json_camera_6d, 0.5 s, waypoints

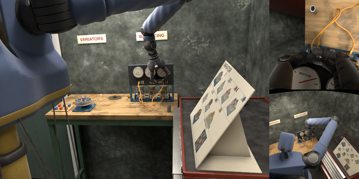R 179 -43 1554, 32 86 40, -94 25 21, 0, tips 0 -5 155, 15 3 159, -15 6 161. Base. Camera 579, -7 -95 -30
{"arm": {"position": [0.179, -0.043, 1.554], "rotation": [-0.079, 0.447, -0.891, -0.944, 0.253, 0.211], "gripper": 0.000, "thumb": [0.000, -0.005, 0.155], "index": [0.015, 0.003, 0.159], "middle": [-0.015, 0.006, 0.161]}, "base": [0.000, 0.000, 0.000]}

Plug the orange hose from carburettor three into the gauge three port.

{"arm": {"position": [0.181, -0.043, 1.553], "rotation": [-0.093, 0.445, -0.891, -0.942, 0.251, 0.224], "gripper": 0.024, "thumb": [0.000, -0.023, 0.159], "index": [0.015, 0.021, 0.160], "middle": [-0.015, 0.026, 0.160]}, "base": [0.000, 0.000, 0.001]}
